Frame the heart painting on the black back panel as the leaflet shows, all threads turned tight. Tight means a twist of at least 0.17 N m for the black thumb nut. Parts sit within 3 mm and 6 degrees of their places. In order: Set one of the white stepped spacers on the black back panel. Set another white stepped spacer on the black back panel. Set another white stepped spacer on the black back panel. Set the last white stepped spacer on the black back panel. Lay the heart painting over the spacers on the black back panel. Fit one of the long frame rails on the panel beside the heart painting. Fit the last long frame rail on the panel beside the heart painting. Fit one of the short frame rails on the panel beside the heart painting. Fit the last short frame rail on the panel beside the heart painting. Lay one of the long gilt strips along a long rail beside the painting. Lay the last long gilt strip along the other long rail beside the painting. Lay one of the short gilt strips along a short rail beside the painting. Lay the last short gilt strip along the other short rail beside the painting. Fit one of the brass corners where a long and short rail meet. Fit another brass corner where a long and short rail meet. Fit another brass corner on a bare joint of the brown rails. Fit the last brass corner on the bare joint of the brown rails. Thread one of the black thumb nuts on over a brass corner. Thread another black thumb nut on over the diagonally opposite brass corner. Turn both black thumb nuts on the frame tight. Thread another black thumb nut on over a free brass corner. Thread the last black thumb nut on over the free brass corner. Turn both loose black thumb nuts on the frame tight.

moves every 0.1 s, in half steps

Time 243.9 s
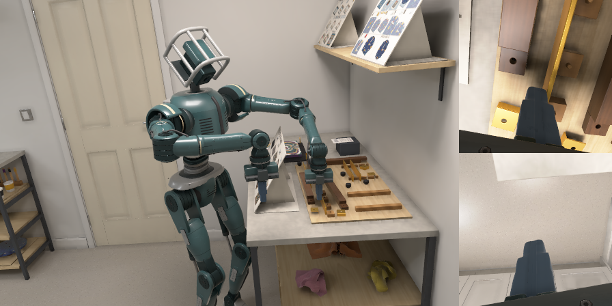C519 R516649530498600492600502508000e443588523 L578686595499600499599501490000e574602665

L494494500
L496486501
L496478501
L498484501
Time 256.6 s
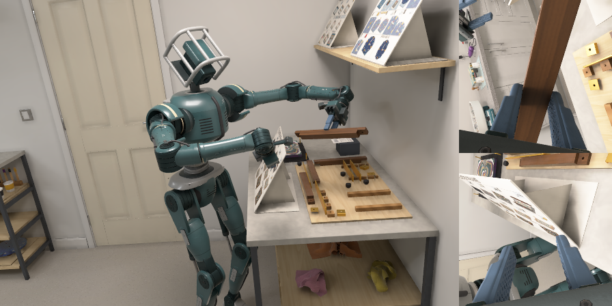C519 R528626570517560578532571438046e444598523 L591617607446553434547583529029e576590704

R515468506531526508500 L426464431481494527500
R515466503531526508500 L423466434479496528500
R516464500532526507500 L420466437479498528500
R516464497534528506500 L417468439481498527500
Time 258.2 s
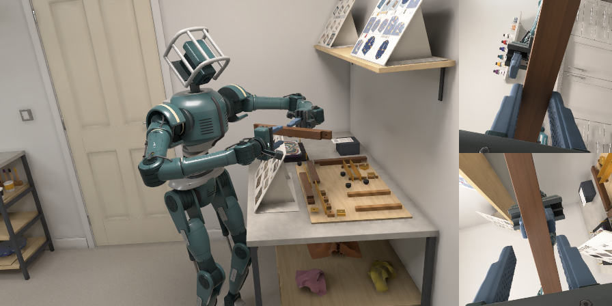C519 R539602566565500576500600500046e429608523 L548602576435501424500600501029e577603694

R500500500500500500500
R500500503e502492499 L500498500
R512502514e513494500
R524506525500498500500
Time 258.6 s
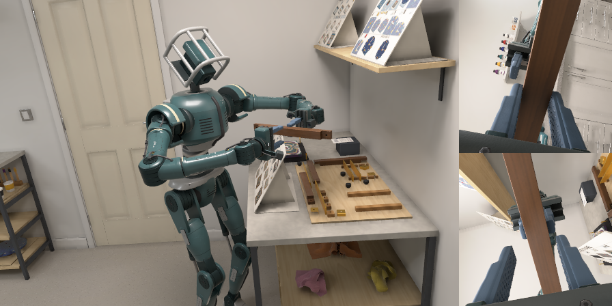C519 R540602567565500576500600500046e430607523 L548601576435501424501600501029e577602694

R529506531
R527504529499498498500
R521500524
R514500517
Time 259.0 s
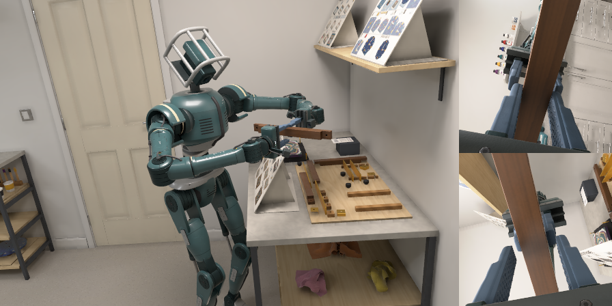C519 R546603573563500577500600500046e437608524 L548601576435501424501600501029e577602694

R506500510
R502500506
hold
hold
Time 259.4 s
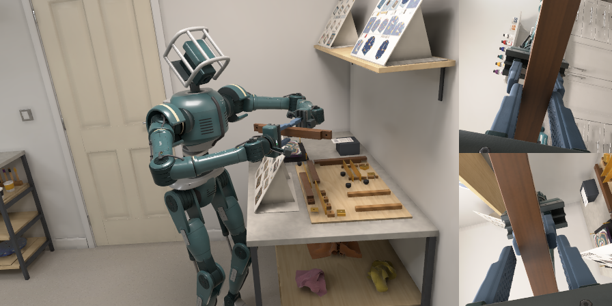C519 R547603574564500577500600500046e438608524 L548601576435501424501600501029e577602694

R500500500500500500473
hold
hold
hold
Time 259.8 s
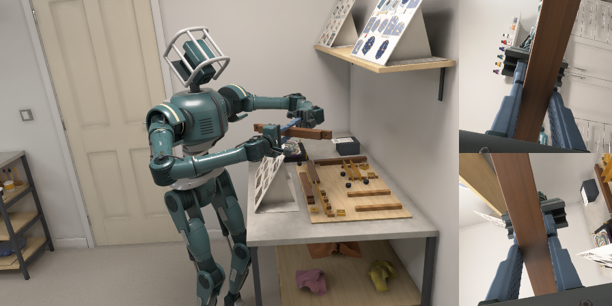C519 R547602574564500577500600500030e438608524 L548602576435501424501600501029e577602694

hold
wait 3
L500498500500500500517
hold
L500500500
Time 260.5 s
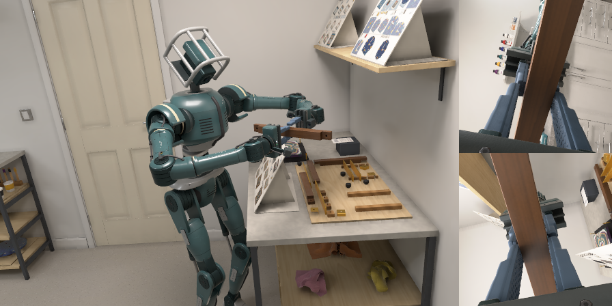C519 R547603574564500577500600500029e438609524 L548601576435501424501600501041e577602694

hold
hold
hold
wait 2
L508500509
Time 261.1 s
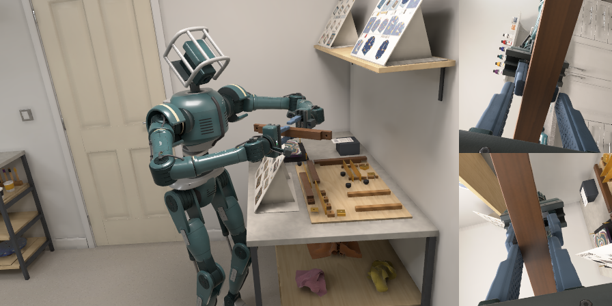C519 R547603574564500577500600500029e438608524 L548601576435501424501600501046e577602694

L522500526
L535504544502502499480
L538510557505504493500
L530522561510508484500
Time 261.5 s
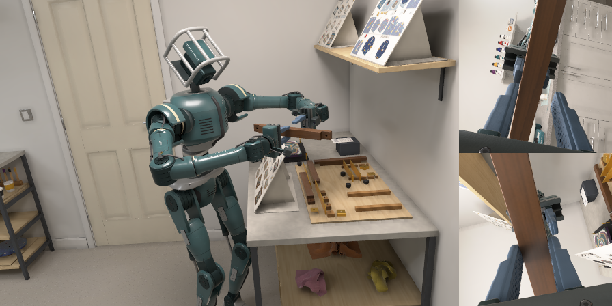C519 R547603574564500577500600500029e438608524 L555603586434505425504600503033e576601701

L515536558516514473500
R499500498498500501500 L507546557520516465500
R500502497494498505500 L505550559522518461500
R499504496489496509500 L506550560522518461500
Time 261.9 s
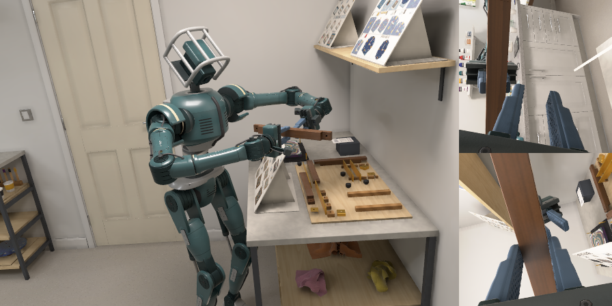C519 R547603574563504578498600497029e438607524 L557613599431533436530594515026e575596707

R500506494488494510500 L511550562522518461500
R501508492485494513500 L513550565522518461500e495472522
R501510492480494514500 L516550568520520462500
R498510491477492517500 L521550571519520460500
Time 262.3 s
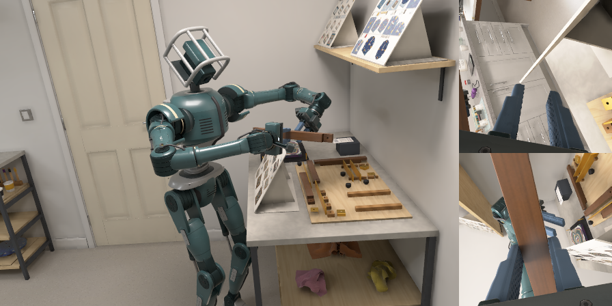C519 R547605572558520579488598484029e440600523 L560623613436560452558579521026e574591712

R499510490476492518500 L526550575519520460500
R498510488473492518500 L529550578519522460500
R498510488473490518500 L530550582517522462500
R498510486475490516500 L533552585517522462500
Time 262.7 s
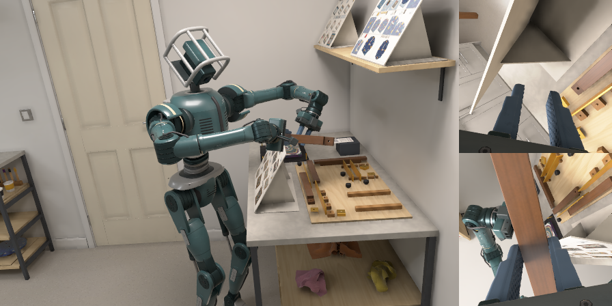C519 R546607569548542577477591465029e444590523 L566634629451582469581556519026e571590718

R498510486475492516500 L537556590517522462500
R498510486473492515500 L538558594516524460500
R497508487473492515500 L537560597516524460500
R497508487473492515500 L537562600517524462500
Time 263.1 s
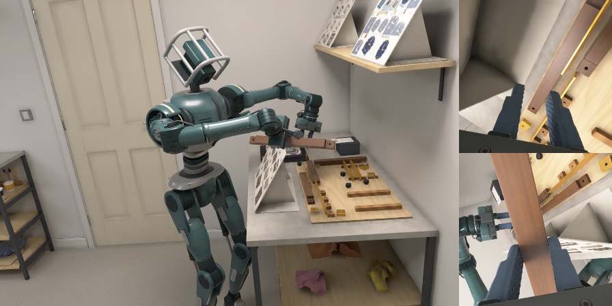C519 R546609566538561570470579447029e450583525 L574647649473595486596528509026e566591728

R498508486473492515500 L534562599516524463500
R499508483472490513500 L532564593513522466500
R497508484470490515500 L529570583511518470500
R497508484472490513500 L520576561509514479500
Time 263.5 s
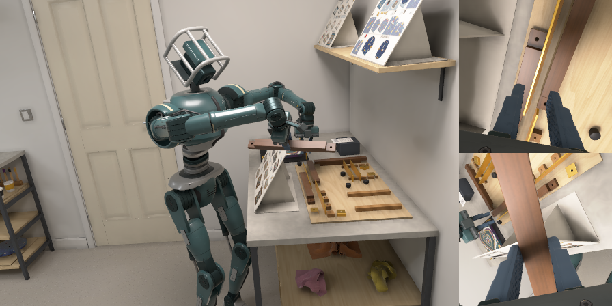C519 R545611563526578557467563430029e456576529 L581661668495600497600505495026e557592738

R497508484472492513500 L510580533505508488500
R499508483471492512500 L504578515
R499508483471490512500e525466523 L501566504
R499506483472490510500 L500544500
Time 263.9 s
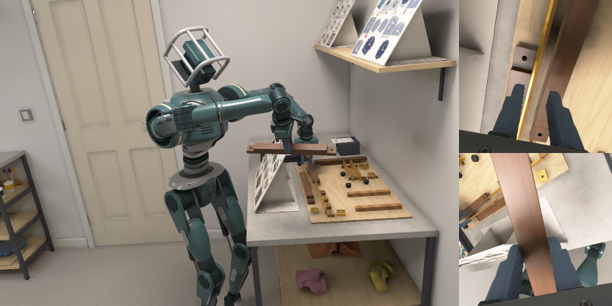C519 R545613559515590541468544416029e461569533 L582677671498600499600501493026e557594738

R499504483471492509500 L499520498
R497506481471492509500
R497506481469490510500
R499504483471490509500
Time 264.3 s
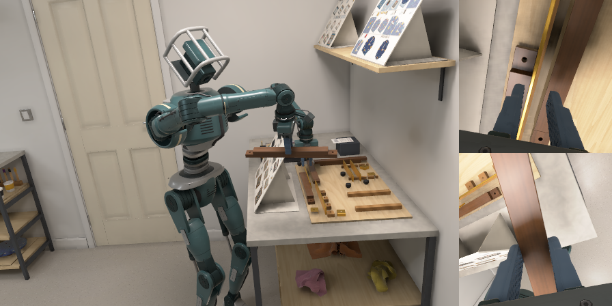C519 R544615555506598521471522407029e466564538 L582678671499600498600501493026e558594738

R500502484474492509500
R500502484477494507500
R500502487481494506500
R498502491485496504500
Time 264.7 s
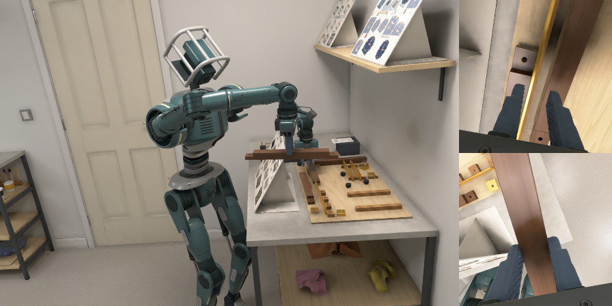C519 R544615552500600506475506403029e469561541 L582678671499600498600501493026e558594738

R499500493487496503500
R500500494490496501500
hold
hold
hold
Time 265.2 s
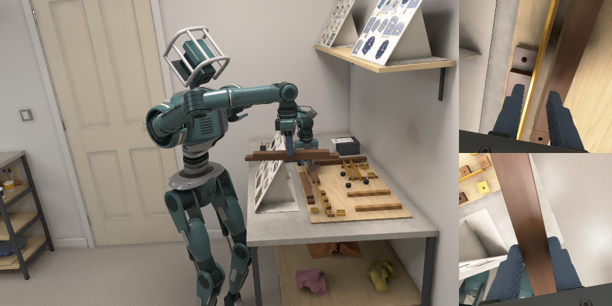C519 R544615551499600500477500403029e470560543 L582678671499600498600501493026e558594738

L503514500
L503528500502502499500
L502534499
L500530497
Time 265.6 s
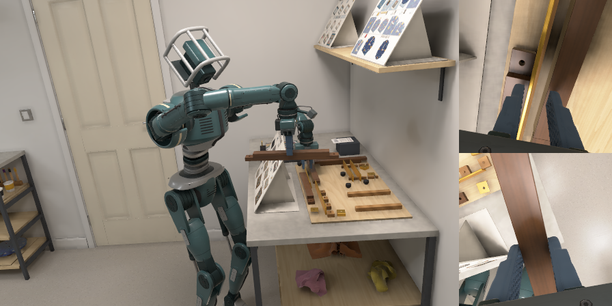C519 R544615551499600500477500403029e470560543 L582682671499600499600501492026e559595736

L499524498
L500516500
L500508500
L500504500
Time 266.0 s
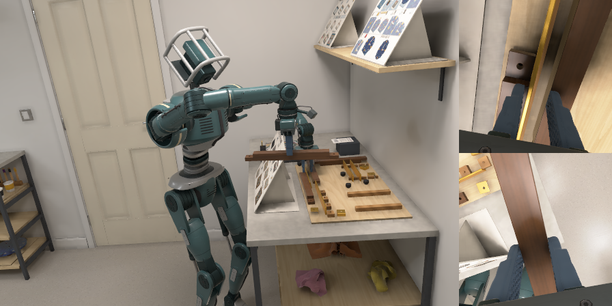C519 R544615551499600500477500403029e470560543 L582686670499600499600501493026e560596735

hold
hold
L500500500500500500474
hold
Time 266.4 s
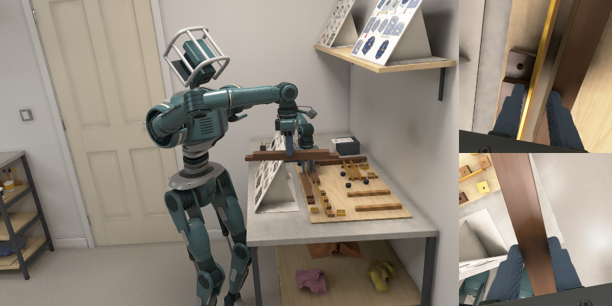C519 R544615551499600500477500403029e470560543 L582686670499600499600501493022e560596735

hold
hold
hold
hold
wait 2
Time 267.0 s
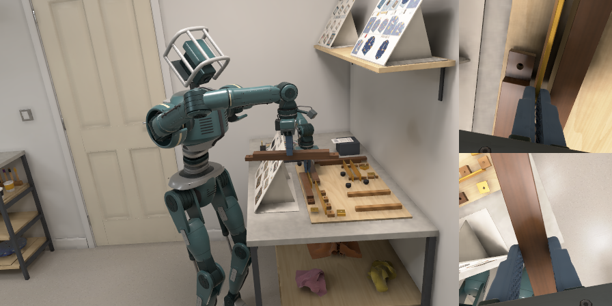C519 R544615551499600500477500403029e470560543 L582686670499600499600501493004e561596735

L501474502
L506446508
L527430522
L544432536502500499500
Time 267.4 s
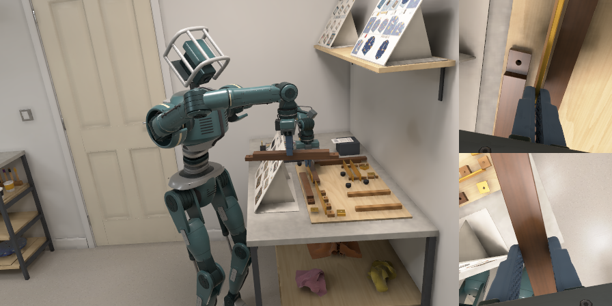C519 R544615551499600500477500403029e470560543 L585677672499600499600500492004e558594738

L551454541
L544480533
L527494519
hold
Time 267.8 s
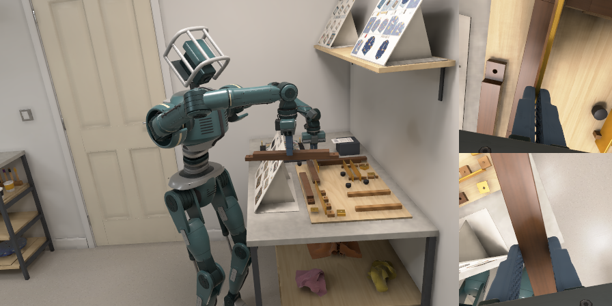C519 R544615551499600500477500403029e470560543 L593671679500600500600500492004e555593741

hold
hold
B500500502
B500501510
